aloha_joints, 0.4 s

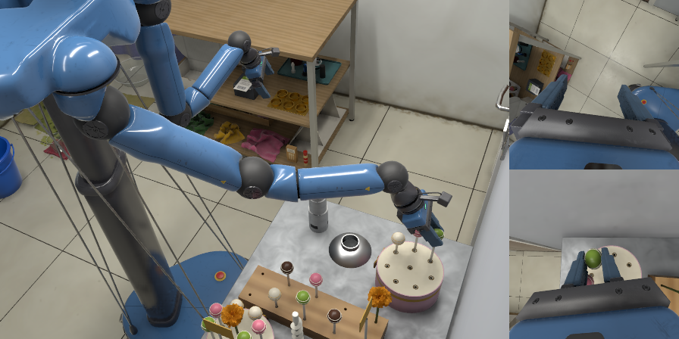R joints -5 45 46 -12 -59 -160, 797 -191 195, 53 -13 -84, -21 -98 2, 28. L joints 53 -8 121 6 -91 121, 323 499 162, 30 23 -93, -8 -96 -27, 94. Torso joints 803. Base. Camera 537 -994 1290, -14 68 -72, 99 9 -11
[0.925, -0.148, 2.110, 0.103, -1.586, 2.112, 1.00, -0.090, 0.785, 0.796, -0.208, -1.033, -2.786, 0.30, 0.803, 0.000, 0.000, 0.000]

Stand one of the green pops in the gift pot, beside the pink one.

[0.925, -0.147, 2.109, 0.103, -1.586, 2.112, 1.00, -0.091, 0.788, 0.774, -0.211, -1.014, -2.781, 0.49, 0.803, 0.000, 0.000, 0.000]
